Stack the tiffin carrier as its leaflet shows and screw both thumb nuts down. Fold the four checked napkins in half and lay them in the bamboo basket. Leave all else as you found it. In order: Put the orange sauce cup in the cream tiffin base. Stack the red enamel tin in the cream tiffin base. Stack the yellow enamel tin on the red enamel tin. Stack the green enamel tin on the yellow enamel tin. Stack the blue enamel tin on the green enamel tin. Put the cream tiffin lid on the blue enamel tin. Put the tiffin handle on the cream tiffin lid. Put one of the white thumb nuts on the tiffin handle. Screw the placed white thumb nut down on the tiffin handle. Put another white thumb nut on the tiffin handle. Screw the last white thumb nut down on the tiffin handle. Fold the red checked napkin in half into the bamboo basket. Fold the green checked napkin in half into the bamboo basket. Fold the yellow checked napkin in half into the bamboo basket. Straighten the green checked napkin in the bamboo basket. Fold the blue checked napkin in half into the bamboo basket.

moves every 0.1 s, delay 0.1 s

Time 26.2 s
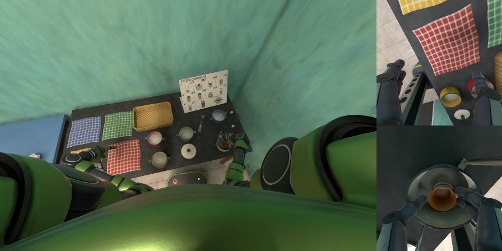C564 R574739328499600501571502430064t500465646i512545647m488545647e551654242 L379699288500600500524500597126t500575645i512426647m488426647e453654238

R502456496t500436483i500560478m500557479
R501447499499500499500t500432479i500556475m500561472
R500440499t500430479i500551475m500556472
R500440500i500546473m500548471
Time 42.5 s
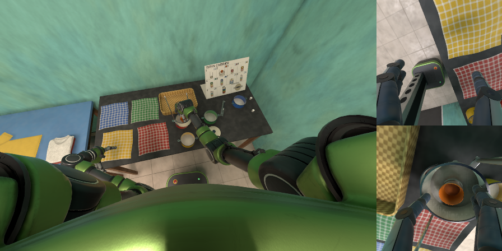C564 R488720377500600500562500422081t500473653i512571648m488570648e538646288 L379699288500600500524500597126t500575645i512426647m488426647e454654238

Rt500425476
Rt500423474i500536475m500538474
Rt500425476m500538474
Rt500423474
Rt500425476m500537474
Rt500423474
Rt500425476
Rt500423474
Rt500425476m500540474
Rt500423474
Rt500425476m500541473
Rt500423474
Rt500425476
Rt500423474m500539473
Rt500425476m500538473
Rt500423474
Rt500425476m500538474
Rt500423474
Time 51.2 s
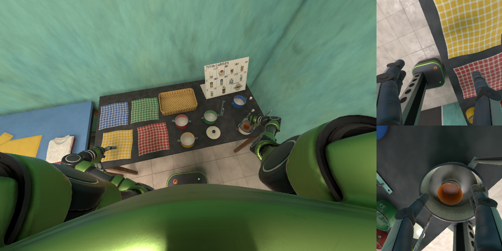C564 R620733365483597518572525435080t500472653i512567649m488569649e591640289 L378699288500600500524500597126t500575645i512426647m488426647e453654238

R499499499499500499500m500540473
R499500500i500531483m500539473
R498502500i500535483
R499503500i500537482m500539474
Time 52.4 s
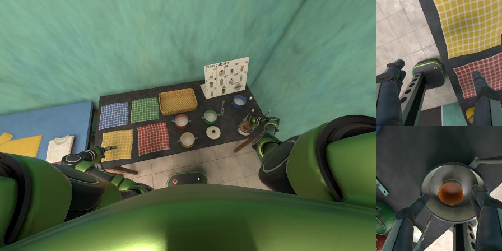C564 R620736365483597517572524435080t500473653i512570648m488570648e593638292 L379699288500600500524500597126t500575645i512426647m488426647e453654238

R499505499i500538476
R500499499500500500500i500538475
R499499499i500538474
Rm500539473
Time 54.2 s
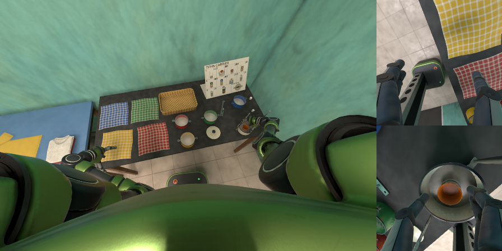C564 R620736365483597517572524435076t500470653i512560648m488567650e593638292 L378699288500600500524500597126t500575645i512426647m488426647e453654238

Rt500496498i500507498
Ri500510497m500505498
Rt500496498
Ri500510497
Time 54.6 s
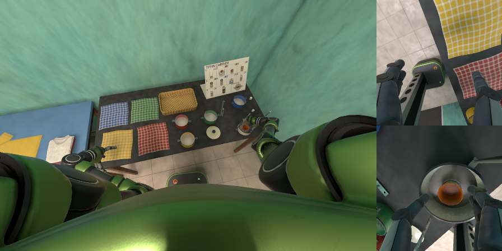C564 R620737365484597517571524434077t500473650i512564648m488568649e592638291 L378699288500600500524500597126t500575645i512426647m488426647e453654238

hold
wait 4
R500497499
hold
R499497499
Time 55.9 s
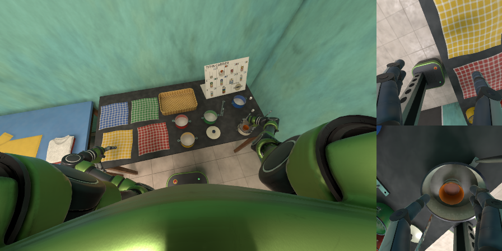C564 R620736365484597517571524434078t500473649i512566647m488569649e592639291 L378699288500600500524500597126t500575645i512426647m488426647e453654238

Rt500514496m500503498
Rt500508497
R500499498t500503499i500500499
Rt500500501
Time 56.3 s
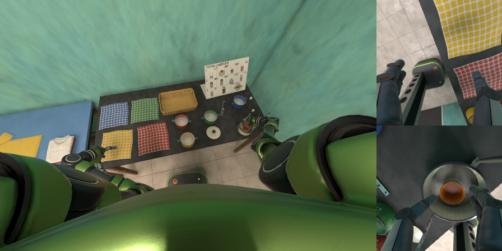C564 R620736365484597517571524434062t500489645i512566647m488569648e592639291 L379699288500600500524500597126t500575645i512426647m488426647e453654238

Rt500499501
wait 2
R498499500
R497498501
R496497502
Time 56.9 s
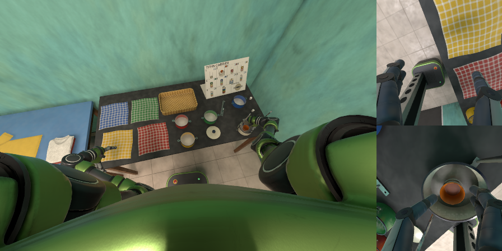C564 R620736365484597517571523434063t500488646i512566646m488571647e592639291 L379699288500600500524500597126t500575645i512426647m488426647e453654238

R496494502
R497491502
R498487500
R499482500
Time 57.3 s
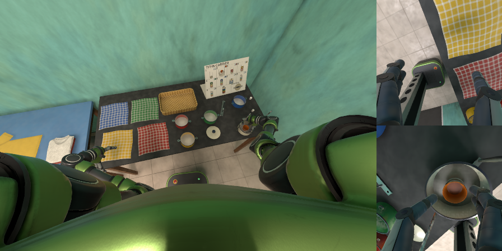C564 R619734366484597517571523434064t500488646i512566646m488572647e590640289 L379699288500600500524500597126t500575645i512426647m488426647e453654238

R499478499
R501474498499500499500
R503471496497500498500
R505471494494500495500
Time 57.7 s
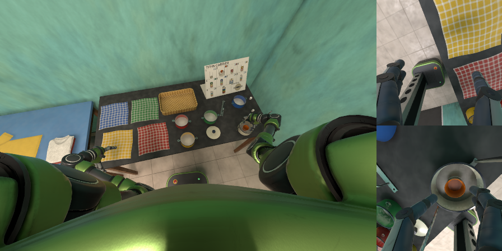C564 R619726366485598516572522434064t500488646i512566646m488572647e586643286 L379699288500600500524500597126t500575645i512426647m488426647e453654238

R507471493492500493500
R508474492491500492500
R509476492491500492500
R509480493492500493500
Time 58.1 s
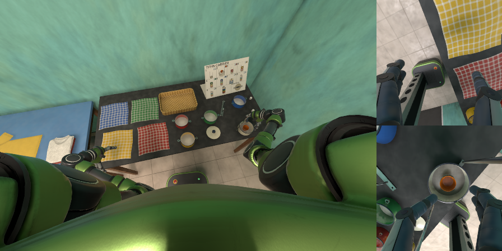C564 R622718364493600507573510432064t500488646i512566646m488572647e583645284 L379699288500600500524500597126t500575645i512426647m488426647e453654238

R507483493494500494500
R505487495495500495500
R503490496496500497500
R502493497
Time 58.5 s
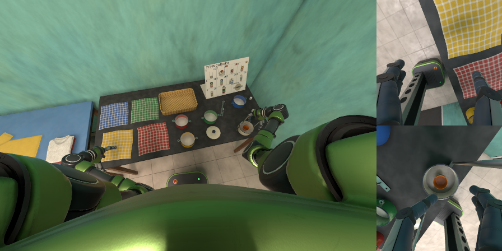C564 R624713362499600501573501432064t500488646i512566646m488572647e582645284 L379699288500600500524500597126t500575645i512426647m488426647e453654238

R501496498499500499500
hold
hold
R500499499
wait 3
R499500499
hold
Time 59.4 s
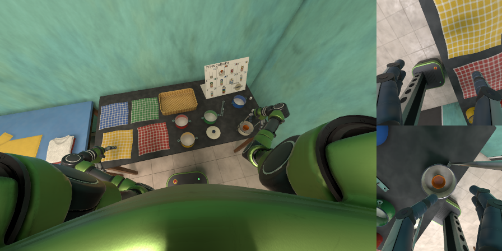C564 R625712362500600500573500432064t500488646i512566646m488572647e582645284 L379699288500600500524500597126t500575645i512426647m488426647e453654238

hold
R499501503500502500500t500466500i500482500m500478500
R498502509500505500500t500461501i500491500m500487500
R496504516500509500500t500453499i500503500m500497499
R493505522500511500500t500464498i500516500m500516499
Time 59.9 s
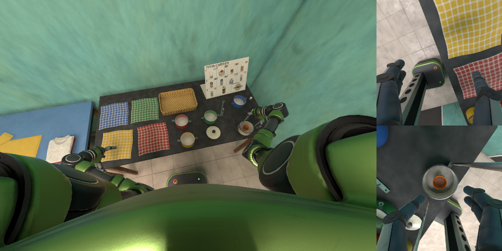C564 R624713364500600500570500429090t500451647i512557647m488559647e583645285 L379699288500600500524500597126t500575645i512426647m488426647e453654238

R486506527500510500500t500475498i500517500m500512500
R477505530501507500500m500509500
R465504529501499500500t500495500
R455501526501492500500t500498500m500502500
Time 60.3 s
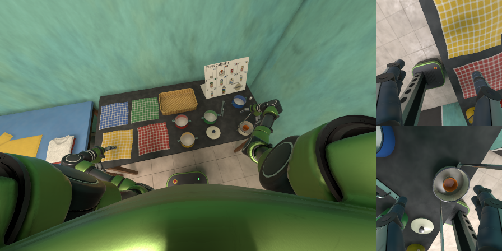C564 R618716373500600499564500423126t500426646i512574647m488574647e581643290 L378699288500600500524500597126t500575645i512426647m488426647e453654238

R447499522501486500500
R443499518501484500500
R441500513500488500500
R440501509
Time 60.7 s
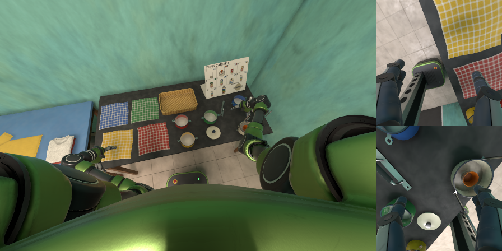C564 R600716380500600500575500434126t500425646i512574647m488574647e576644292 L379699288500600500524500597126t500575645i512426647m488426647e453654238

R439501504500499500500
R438502500500502500500
R438502498501503500500
R438502496501504501500
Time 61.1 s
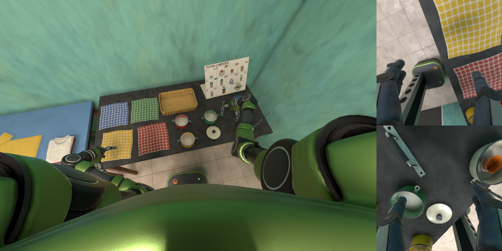C564 R580716381501600500575499434126t500425646i512574647m488574647e568647288 L379699288500600500524500597126t500575645i512426647m488426647e453654238

R438503496501504501500
R438503496500504501500
R438503497500503500500
R438502496500503500500
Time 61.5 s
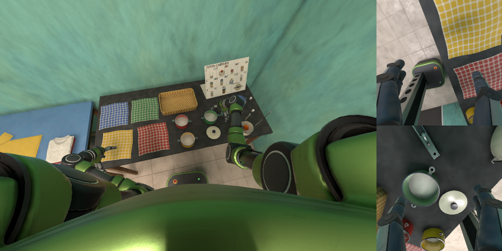C564 R560717380500600500572499431126t500425646i512574647m488574647e561649284 L379699288500600500524500597126t500575645i512426647m488426647e453654238

R438502497500503500500
R439502496501504501500
R439502496501504501500
R438503496501504501500
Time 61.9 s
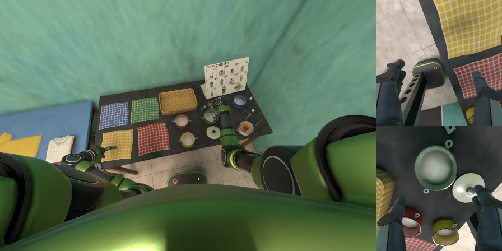C564 R540718379500600500569500428126t500425646i512574647m488574647e555650281 L379699288500600500524500597126t500575645i512426647m488426647e454654238

R438502497500503501500
R438502497500503501500
R439502497500504500500
R439503496500504500500
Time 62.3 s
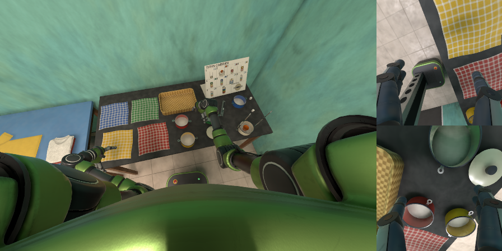C564 R519719379500600500566500425126t500425646i512574647m488574647e550649283 L379699288500600500524500597126t500575645i512426647m488426647e454654238

R438503496
R439502496501503501500
R441504496501503501500
R446508497501504501500
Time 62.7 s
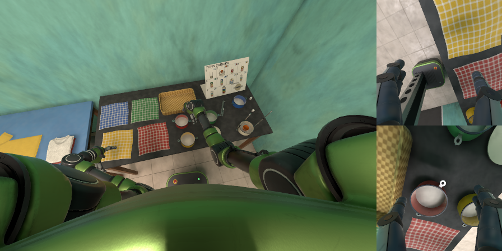C564 R499721378500600500563500423126t500425646i512574647m488574647e543647286 L379699288500600500524500597126t500575645i512426647m488426647e454654238

R460516497
R475523498
R489526498
R497523498
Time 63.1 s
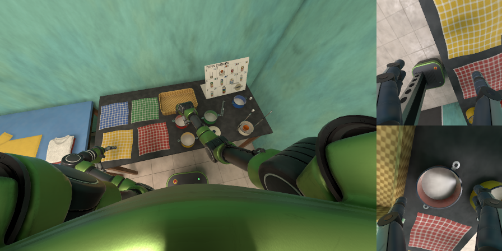C564 R489727377500600500561500421126t500425646i512574647m488574647e538644290 L379699288500600500524500597126t500575645i512426647m488426647e454654238

R500515499
R501507499500500500500
hold
hold
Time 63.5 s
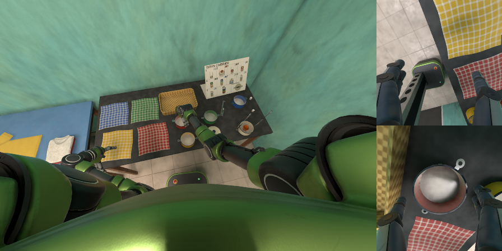C564 R488731377500600500561500421126t500425646i512574647m488574647e537644292 L379699288500600500524500597126t500575645i512426647m488426647e454654238

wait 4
R502499499
hold
hold
hold
R501500499
R501502499
R502504499
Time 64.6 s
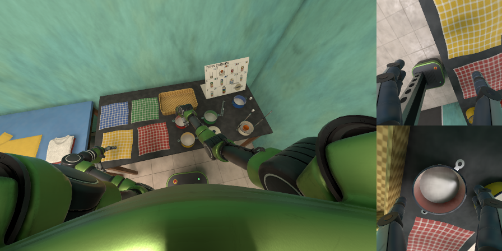C564 R489731377500600500561500421126t500425646i512574647m488574647e537644292 L379699288500600500524500597126t500575645i512426647m488426647e454654238

R502505499
R502506499
R501506499
R501507499
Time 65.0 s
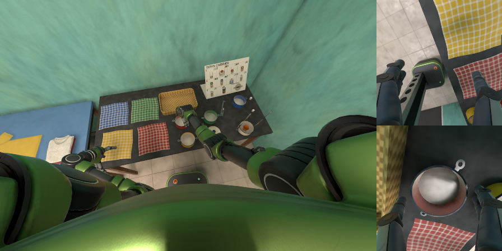C564 R489733377500600500561500421126t500425646i512574647m488574647e536643293 L379699288500600500524500597126t500575645i512426647m488426647e454654238

R500507499
R501507498
R500506499
R501506499
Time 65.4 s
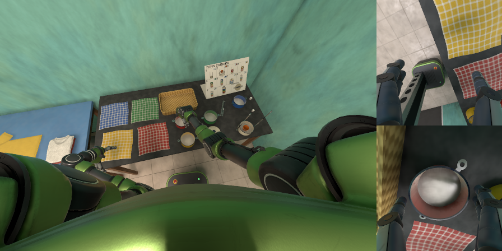C564 R489736377500600500561500421126t500425646i512574647m488574647e536642294 L379699288500600500524500597126t500575645i512426647m488426647e454654238

R501505499
R501505499
R501504499
hold
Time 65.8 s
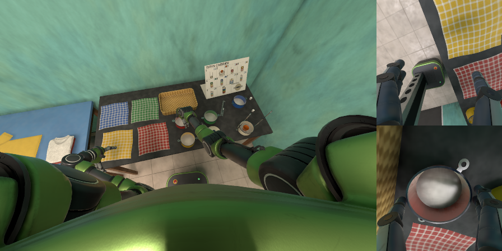C564 R489738377500600500561500421126t500425646i512574647m488574647e535641295 L379699288500600500524500597126t500575645i512426647m488426647e454654238

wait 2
Rt500501500i500499500m500499500
Rt500505500i500495500m500495500
hold
Rt500504500i500496500m500496500
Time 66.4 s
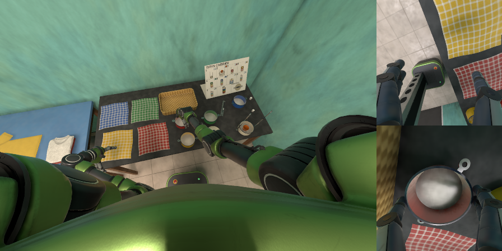C564 R489739377500600500561500421123t500429646i512569647m488569647e535641295 L379699288500600500524500597126t500575645i512426647m488426647e454654238

Rt500504500i500496500m500496500
Rt500499500i500496500
Ri500496500m500497500
Ri500496500m500497500
Ri500501500m500497500
Rm500497500
Rt500502501i500499500m500501500
Rt500511503i500491501m500494501
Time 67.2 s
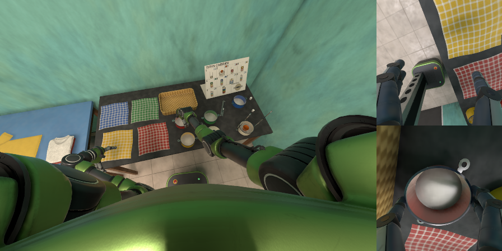C564 R489739377500600500561500421120t500428646i512566647m488564647e535641295 L379699288500600500524500597126t500575645i512426647m488426647e454654238

Rt500520504i500484502m500486502
Rt500525504i500481502m500480502
Rt500522504i500481503
Rt500522503i500479502m500479502
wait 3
R501495499
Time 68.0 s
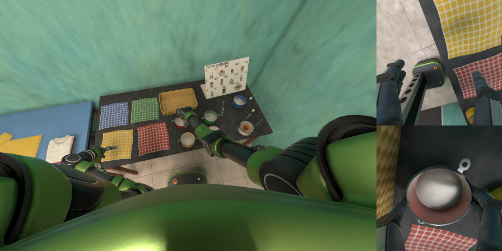C564 R489739377500600500561500421113t500434646i512563647m488563647e535641295 L379699288500600500524500597126t500575645i512426647m488426647e454654238

R501490499
R501482500
R501476499
R501469499
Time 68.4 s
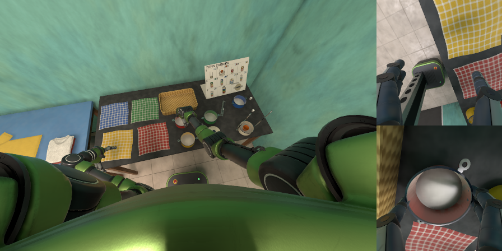C564 R489734377500600500561500421113t500434646i512563647m488563647e536643293 L379699288500600500524500597126t500575645i512426647m488426647e454654238

R503465498
R509460498
R516459497500499500500
R527460496
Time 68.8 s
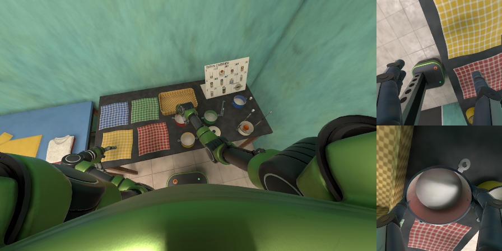C564 R491722376500600500562500421113t500434646i512563647m488563647e540646287 L379699288500600500524500597126t500575645i512426647m488426647e454654238

R537462495500498500500
R545465494500497500500
R550467494
R551468493500497500500
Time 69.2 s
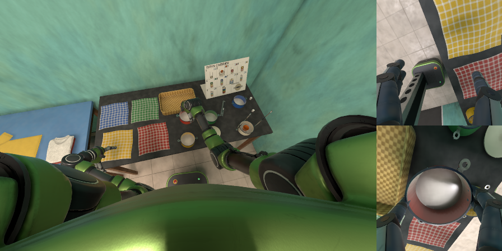C564 R504711375500600501564500423113t500434646i512563647m488563647e546650281 L379699288500600500524500597126t500575645i512426647m488426647e454654238

R551469493500497500500
R552469493500497500500
R552469493499497500500
R552468493
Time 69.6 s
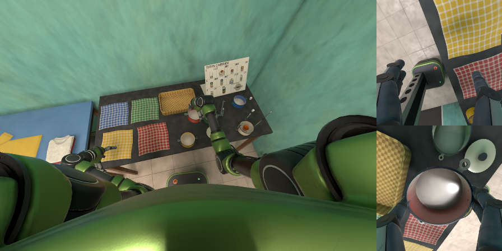C564 R521701373499600501566501425113t500434646i512563647m488563647e552652276 L379699288500600500524500597126t500575645i512426647m488426647e454654238

R551468493500497500500
R551468493
R552469493500497500500
R552469493
